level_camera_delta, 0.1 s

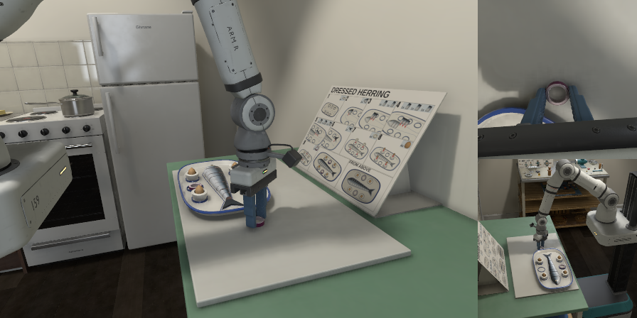R 24 299 556, 1 100 1, -54 1 -84, 34. Camera 327, -1 29 96, 100 4 0

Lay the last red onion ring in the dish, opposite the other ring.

R500495500500500500499
